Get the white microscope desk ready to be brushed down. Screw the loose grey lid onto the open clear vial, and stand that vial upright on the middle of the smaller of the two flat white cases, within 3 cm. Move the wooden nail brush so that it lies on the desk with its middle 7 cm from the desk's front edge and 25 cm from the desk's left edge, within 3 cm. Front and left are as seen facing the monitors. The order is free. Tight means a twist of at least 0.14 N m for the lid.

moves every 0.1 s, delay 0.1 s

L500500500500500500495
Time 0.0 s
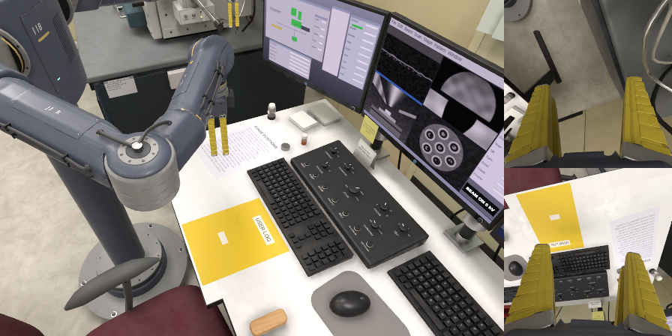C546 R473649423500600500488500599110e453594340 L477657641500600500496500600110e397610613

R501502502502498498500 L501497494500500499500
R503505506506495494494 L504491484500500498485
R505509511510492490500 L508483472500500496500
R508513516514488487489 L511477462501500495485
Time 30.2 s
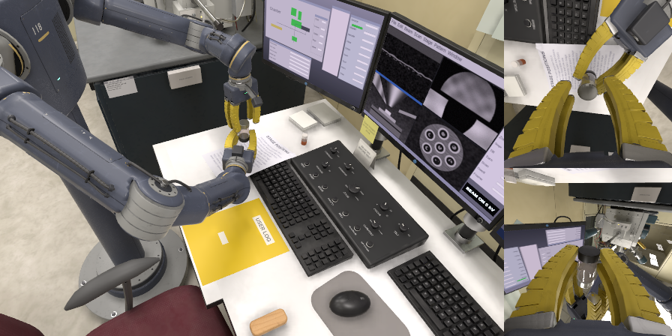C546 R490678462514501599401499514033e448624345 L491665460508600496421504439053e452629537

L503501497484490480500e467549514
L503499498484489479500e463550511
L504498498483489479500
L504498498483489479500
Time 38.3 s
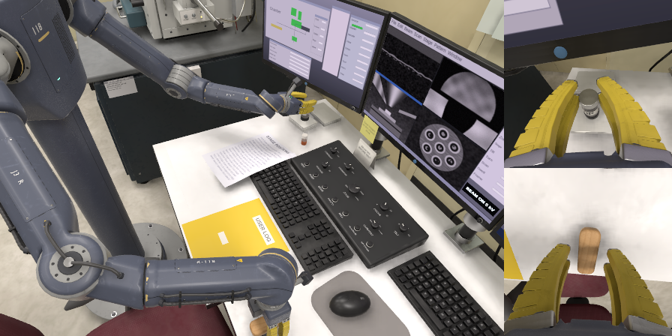C546 R506708321500600501540501408061e422629317 L554691527573536558561502421031e429664521

R500511500
R500506500
hold
hold
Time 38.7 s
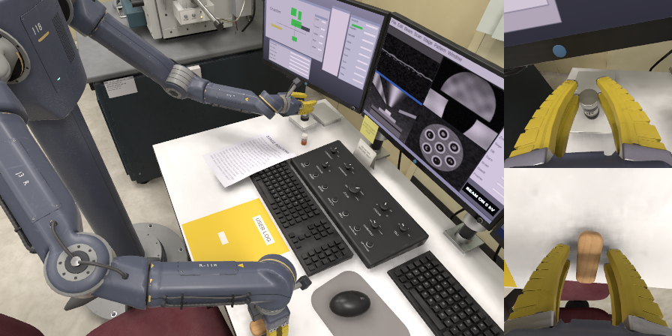C546 R506713321500600500540500408061e422632319 L554691527574535558561502421031e429664521

R500500499500500500460
R500500500500500500460
R500500500500500500460
R500500500500500500460
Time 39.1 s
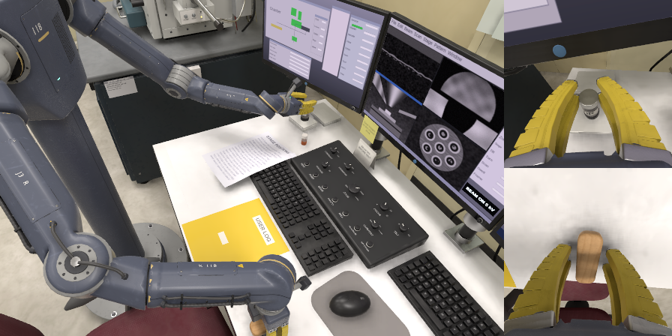C546 R506713321500600500540500408053e422631319 L554691527574535558561502421031e429664521

R500500500500500501460
R500500500500500500464
hold
hold
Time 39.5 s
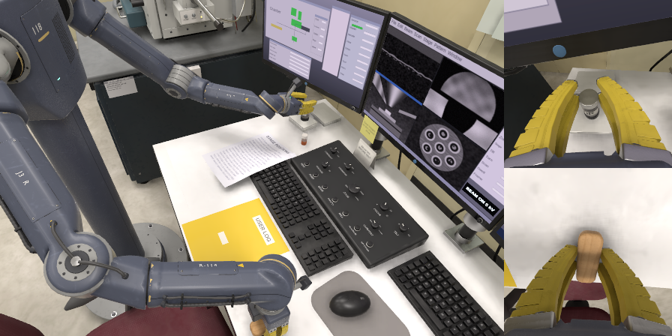C546 R506713321500600500540500408034e422631319 L554691527574535558561502421031e429664521

hold
R498490503e497499497 L500502500500500500528
R496478507
R492470515
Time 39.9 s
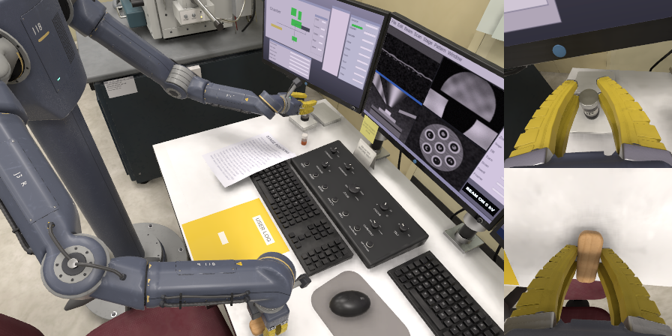C546 R505710322500600500540500408033e422631318 L554692527574535558561502421031e429664521

R488469524500500501500
R481476535
R476485543
R473494548
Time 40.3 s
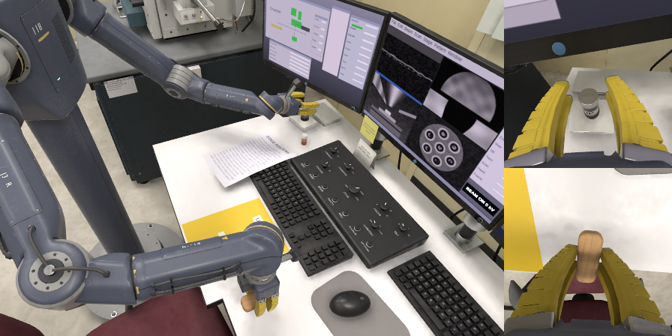C546 R499699334500600499540499408033e417627312 L554692527574535558561502421060e429664521

R473498548 L499499499
R474500548 L491498494
R473501548e497512505 L483497487
R473500549 L476497481
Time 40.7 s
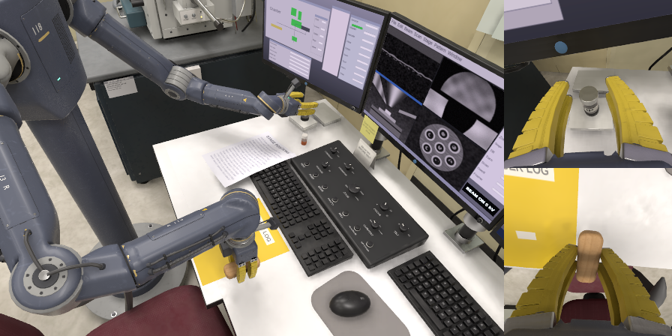C546 R488698354500600500540499408033e414628311 L552692526574536558561502421060e428665521

R473501549 L473495479500499501496
R474500548 L469495477497500505500
R474500548e510505510 L466494476495502509493
R473500548e513503511 L462494475493503512500
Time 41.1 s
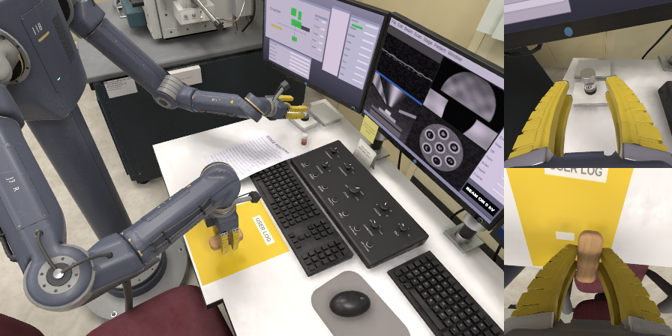C546 R477698375500600500540500408033e415634314 L540689516572541556560503420060e419673518

R473500548e516501514 L459496473491503515490
R473500548e520500516 L457502473491502516500
R474499548e522499519 L457509474491502516494
R474500548e524499522 L464512480491503516500
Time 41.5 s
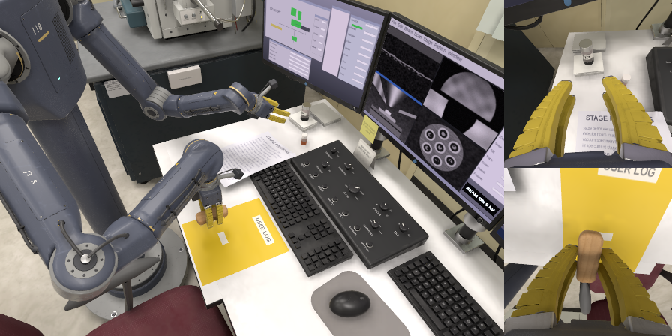C546 R465698395500600500540500408033e421634320 L522689505564562546555505417048e409679509

R475500544e524499523 L475510486491503515500
R485500528e516499516 L488507493494502510500e501498491
R495499510 L496503497e506498508
R499500502 L499501500500500502493e507498515
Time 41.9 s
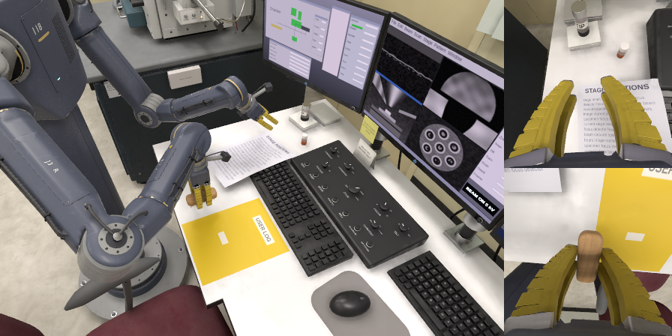C546 R457698410500600500540500408033e431634328 L513693500554576537551505414045e404681501

R491500515e507502510 L493504497497501506500e503499503
R481500534e521499524 L484509492493502512492e499499486
R475499546e529497536 L478513489490503515500
R474500548e532495541 L477516489490503516493e498498479
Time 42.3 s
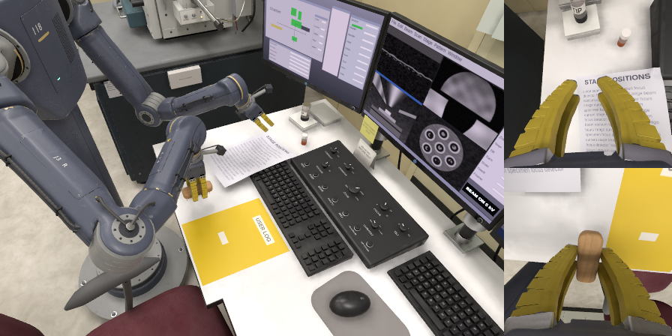C546 R452698420500600500540500408033e435634333 L508695498546583531549505413033e405681502

R475503545e528497542 L476517489490503517500e500498487
R477507541e522500541 L477517489491504516500e502498494
R485507526e512502527 L484511493494502511500e504499507
R494503511 L493505497497501505500e506500520
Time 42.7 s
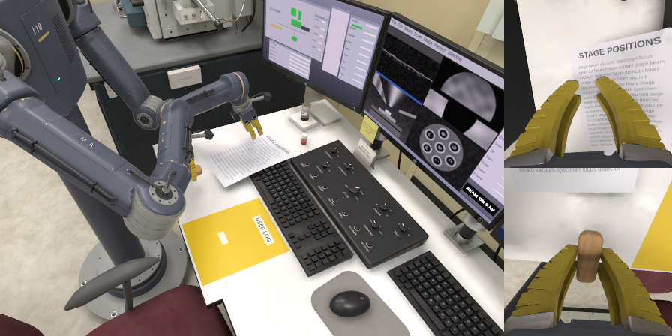C546 R442700438500600500540500408033e447633351 L498702494527595517543504410028e404680496

Le508499529
Le509498531
Le510497532
L501500500e511495533
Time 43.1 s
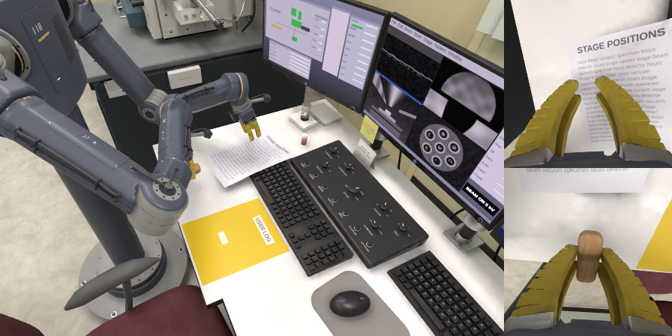C546 R441700439500600500540500408033e448633353 L497703493525596516543504410028e407680506

Le512493534
Le513491534
Le514489534
Le515486535
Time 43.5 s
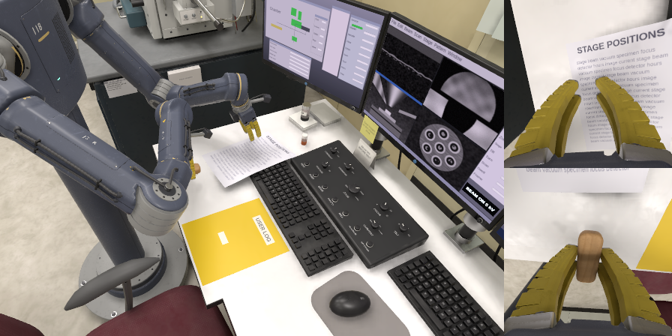C546 R441700439500600500540500408033e448633353 L498703493525596516543504410028e412678520

Le516483535
Le517481534
Le518478532
Le519476531
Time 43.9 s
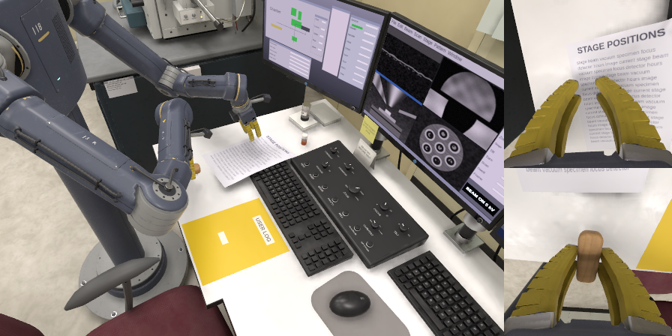C546 R441700439500600500540500408033e448633353 L498703493525595516543504410028e418671535

L500500500499500501493e519474529
R497509505e503500506 L493505497496501505500e515477524
R494522511e504505514 L483512492492502511488e506488514
R493526512e500510514 L478516490490503515500
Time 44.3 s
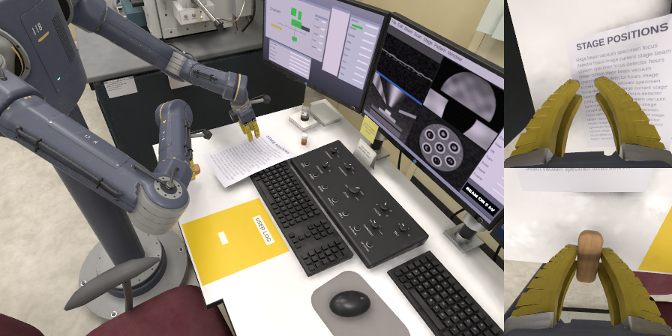C546 R441703440500600500540500408033e448633354 L495704492521597513542503409020e425662546

R495522507 L478516490491503515497
R498515503 L483513492493503511500
R500511501e499502502 L489509494495502508500
R500507500e501499502 L494505497
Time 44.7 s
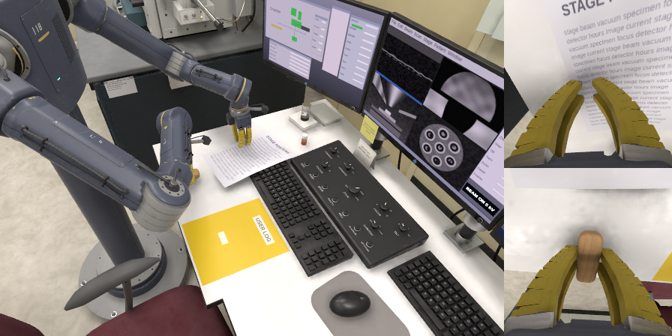C546 R439712443500600500540500408033e448638359 L487710489503600502538500407016e424662548

Re501499501 L497501499499500502500
hold
L500500500
hold
hold
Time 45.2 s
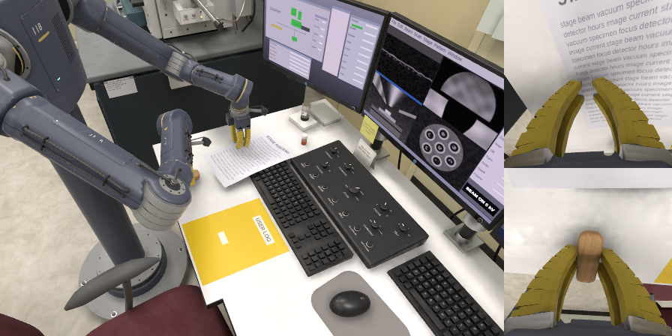C546 R439713443500600500540500408033e448637359 L486711488500600500538500407016e424662547

R500501500500500500530
hold
hold
hold
hold
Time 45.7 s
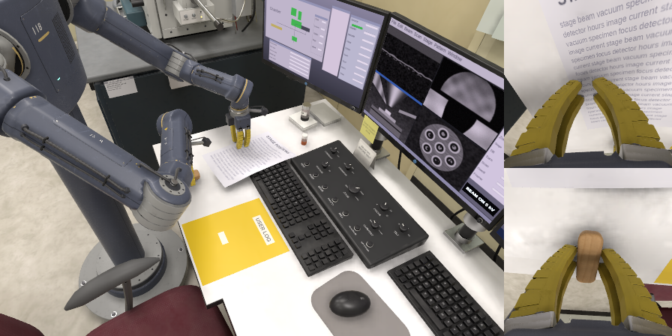C546 R439713443500600500540500408044e448637359 L486711488500600500538500407016e424662547

hold
R500499500
R500491500
R500480500
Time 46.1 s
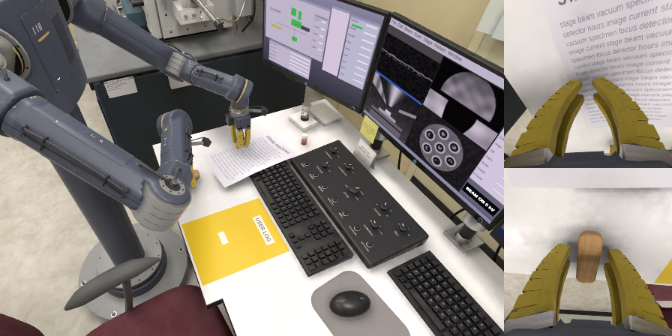C546 R439713443500600500540500408062e448637359 L486711488500600500538500407016e424662547

R502466496
R505455491
R507453486
R508457483
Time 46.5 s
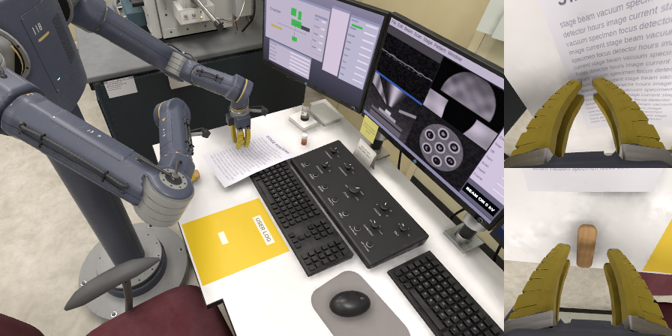C546 R440700441500600500540500408062e451629356 L486711488500600500538500407016e424662547

R507468485
R506479489
R503489494
R502495497
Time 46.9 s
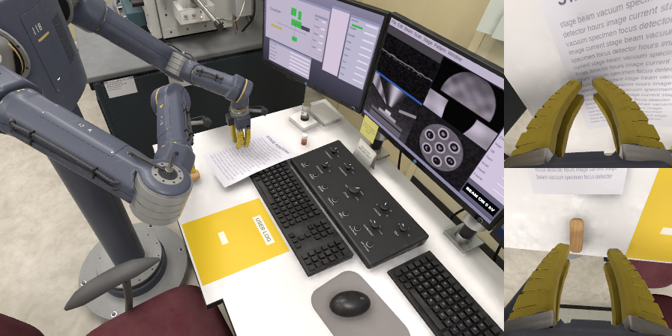C546 R443685435500600500540500408062e453619350 L486711488500600500538500407016e424662547

hold
hold
hold
L500501500
L500503500
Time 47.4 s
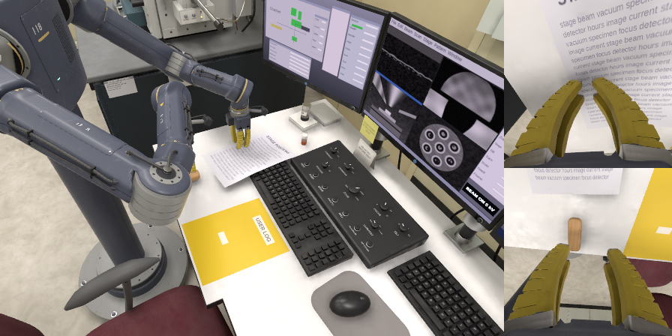C546 R443684435500600500540500408062e453618349 L486711488500600500538500407016e424662547

L500504500
L500505500
L500505500
L500505500
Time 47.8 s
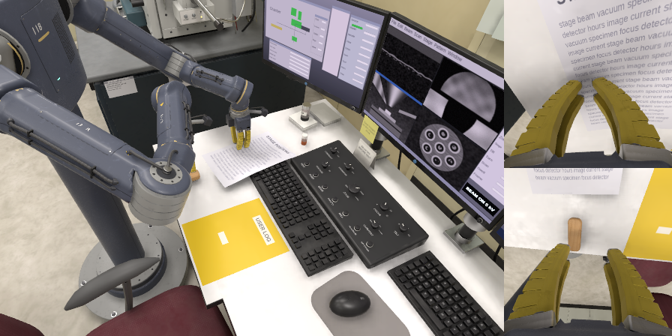C546 R443684435500600500540500408062e453618349 L486713488500600500538500407016e424663547

L500505500
L500505500
L500505500
L500505500
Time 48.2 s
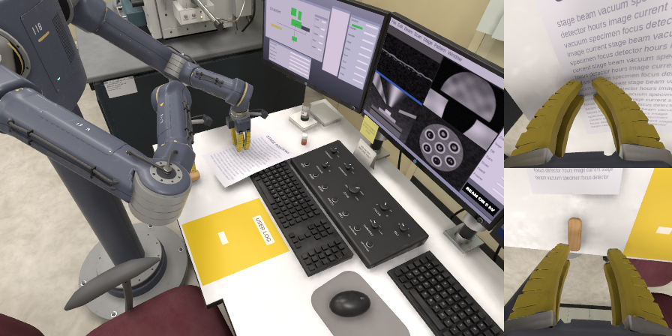C546 R443684435500600500540500408062e453618349 L486715488500600500538500407016e423663546

L500505500
L500505500
L500500500
L500500500500500500497
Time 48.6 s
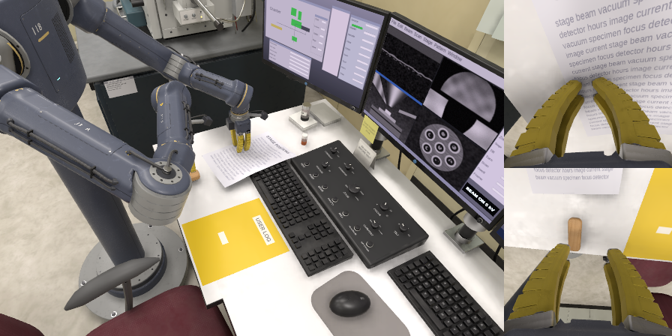C546 R443684435500600500540500408062e453618349 L486716488500600500538500407016e423664546

L500500500
hold
hold
hold
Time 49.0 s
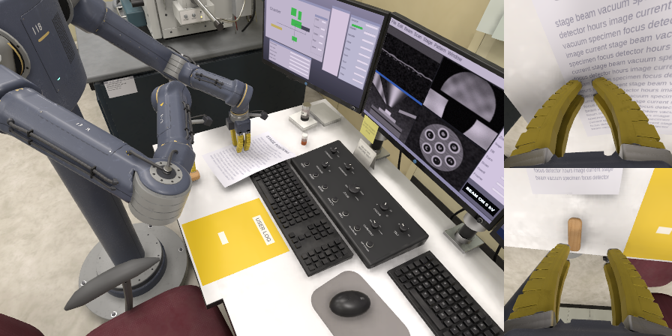C546 R443684435500600500540500408062e453618349 L486716488500600500538500407016e423664546

L497500505
L494500509
L492500512
L492500512
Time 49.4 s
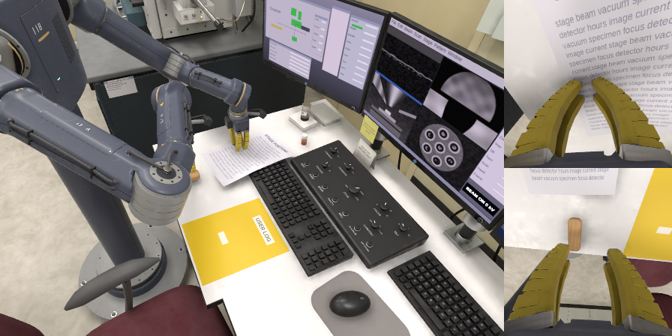C546 R443684435500600500540500408062e453618349 L484716491500600500538500407016e422664548

L491501512
L490501513
L490500513
L491500513
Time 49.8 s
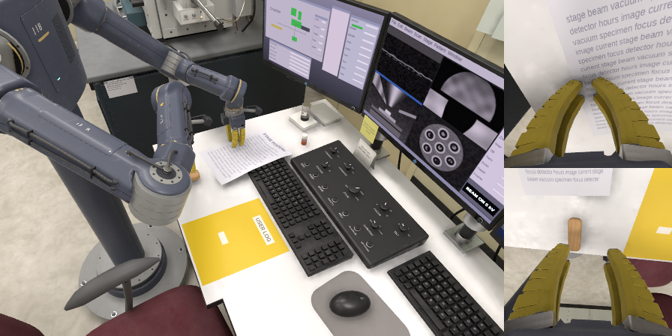C546 R443684435500600500540500408062e453618349 L481716496500600500538500407016e418664554

L492501512
L492501512
L493500510
L494500507
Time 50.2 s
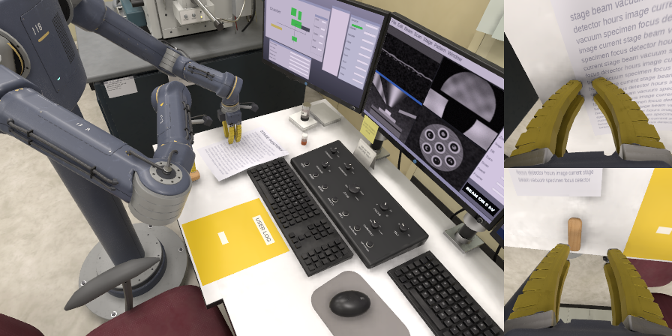C546 R443684435500600500540500408062e453618349 L477716501500600500538500407015e415664560

L497501504
hold
L500501500500501500500
hold
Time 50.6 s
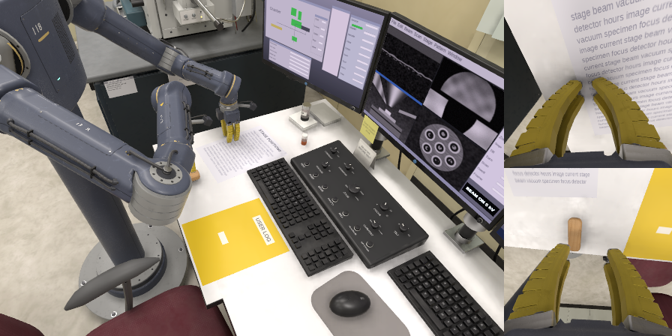C546 R443684435500600500540500408062e453618349 L476716503500600500537500407015e413664562

hold
L500492500e501499501
L500483501500500500503
L500475502
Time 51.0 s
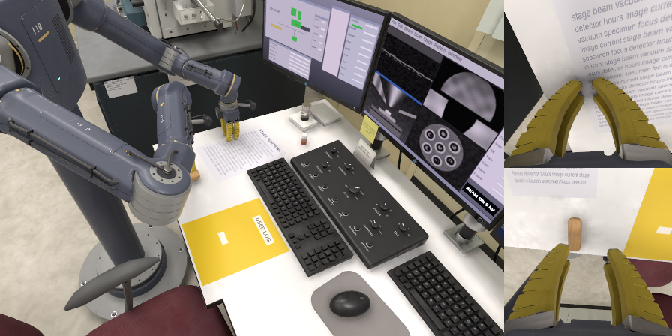C546 R443684435500600500540500408062e453618349 L476714503500600500537500407016e413664562

L499470503500500500524
L497464507
L496460510500500501537
L496461511e510475519
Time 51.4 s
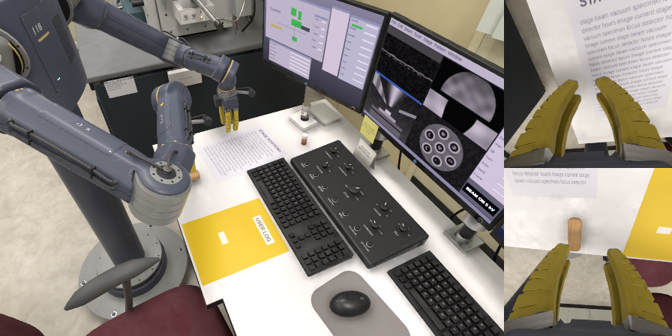C546 R443684435500600500540500408062e453618349 L475700505501600500537499407035e417657567

L496466510500500501518
L497475507
L498485505
L499493502
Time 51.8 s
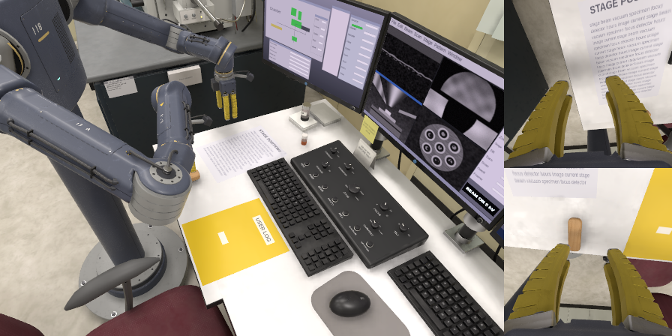C546 R443684435500600500540500408062e453618349 L473687509501600500537500407061e421647575

L499497501
hold
hold
hold
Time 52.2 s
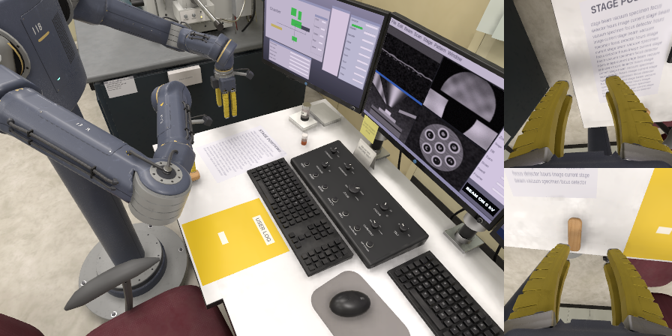C546 R443684435500600500540500408062e453618349 L473686509500600500537500407061e422646576

hold
hold
hold
hold
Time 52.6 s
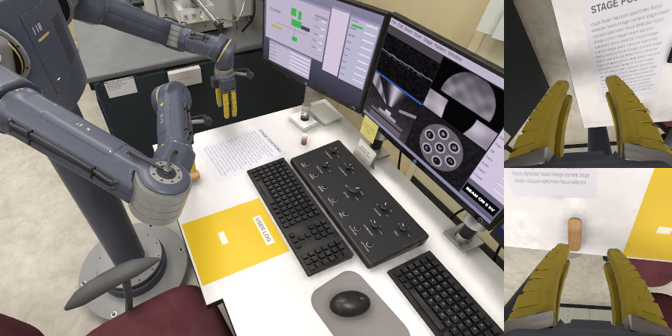C546 R443684435500600500540500408062e453618349 L473686509500600500537500407061e422645576

hold
hold
hold
hold
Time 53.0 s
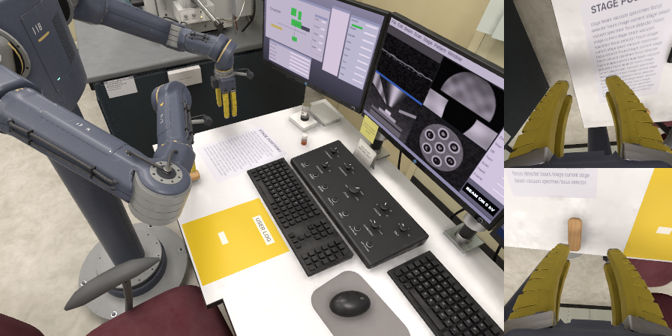C546 R443684435500600500540500408062e453618349 L473686509500600500537500407061e422645576

done
